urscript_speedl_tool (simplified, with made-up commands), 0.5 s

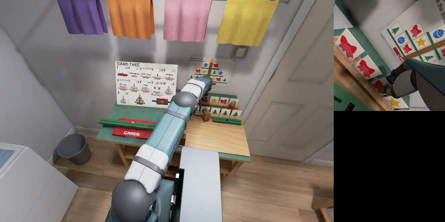R 268 732 815, 24 97 -4, 16 0 99, 0, tips 15 39 125, 21 52 126, 4 52 126. Base. Head -80 47. Camera 1650, 0 73 68, 100 0 0

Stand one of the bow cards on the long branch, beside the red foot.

speedl(in_tool([-0.003, -0.011, -0.032, 0.00, 0.00, 0.00]), a=5)
rq_move(254)
set_thumb([0.004, 0.025, -0.009])
set_index([-0.001, -0.014, -0.006])
set_middle([0.000, -0.007, -0.005])
set_base([0.000, 0.000, 0.000])
set_head([0.00, 0.00])
